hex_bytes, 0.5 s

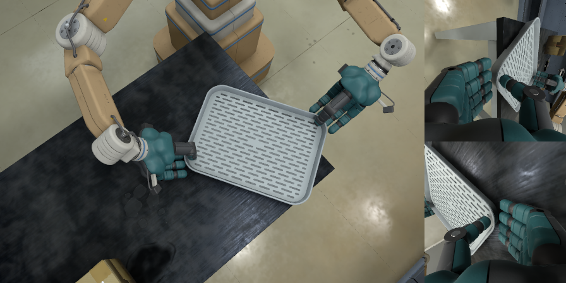R -79 994 267, 55 83 11, -81 56 -17, 18, tips 0 -24 180, 43 20 183, 14 20 183, -14 20 183, -43 20 183. L 347 994 393, -58 67 -46, -52 -74 -42, 16, tips 0 24 180, 43 -19 184, 14 -19 184, -14 -19 184, -43 -19 184. Camera 1778, 1 95 30, 100 -1 0

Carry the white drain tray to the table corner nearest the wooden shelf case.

80681D809800800800F8380083D7FF8007B87FF8007B87FF8007B87FF8007B87FF7F27E7807800800800F7D80080E80480084F80080084F80080084F80080084F800
